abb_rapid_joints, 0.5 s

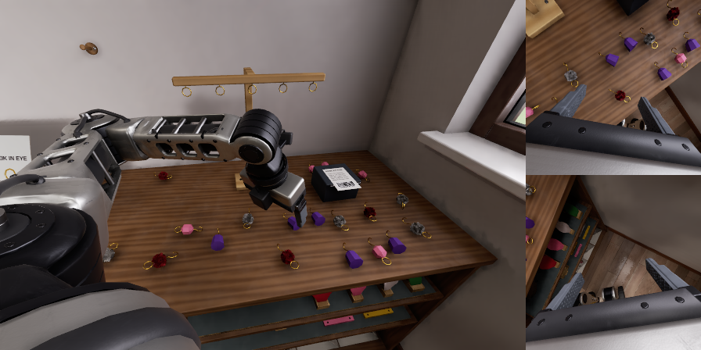R joints 74 69 -69 136 72 -90 -115, 376 -240 931, 34 0 -94, -1 -100 0, 110. L joints 74 70 -69 136 71 -90 -114, 377 244 928, 35 1 -94, 3 -100 0, 93. Torso joints 357. Base. Head 41 35. Camera 106 58 1247, 61 54 -57, 66 -75 0
T_ROB_R: MoveAbsJ [74.2,68.7,-68.7,136.0,72.5,-90.4,-114.8], vmax, fine, tool0;
T_ROB_R: g_MoveTo 110.0;
T_ROB_L: MoveAbsJ [73.8,69.5,-69.3,136.4,71.2,-89.8,-113.9], vmax, fine, tool0;
T_ROB_L: g_MoveTo 92.6;
Set_torso [357.2];
Set_base [0.0,0.0,0.0];
Set_head [41.3,35.0];

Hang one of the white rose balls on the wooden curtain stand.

T_ROB_L: MoveAbsJ [64.2,78.0,-73.8,135.5,53.0,-85.6,-94.0], vmax, fine, tool0;
T_ROB_L: g_MoveTo 55.6;
